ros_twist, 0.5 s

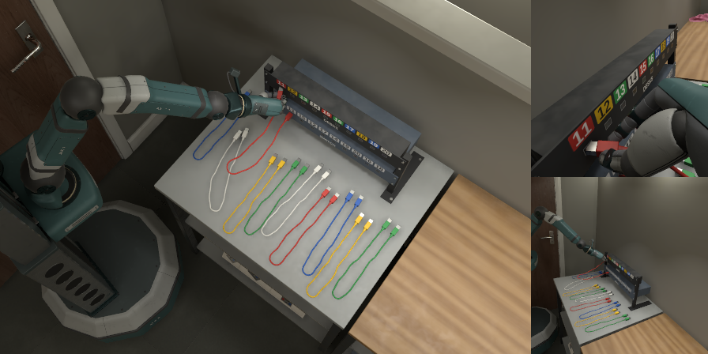R 704 -234 1008, 70 28 -66, 37 -93 -1, 2, tips 15 33 124, 16 57 126, 7 45 62. Base. Camera 110 -866 2480, 25 29 -92, 75 -67 -1

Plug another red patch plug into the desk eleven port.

twist: {linear: {x: -0.004, y: 0.025, z: 0.004}, angular: {x: 0.00, y: 0.00, z: 0.02}}
gripper: {position: 0.000}
thumb: {thumb_x: 0.000, thumb_y: 0.000, thumb_z: 0.000}
index: {index_x: 0.000, index_y: 0.000, index_z: 0.000}
middle: {middle_x: 0.000, middle_y: 0.000, middle_z: 0.000}
cmd_vel: {linear: {x: 0.000, y: 0.000}, angular: {z: -0.002}}
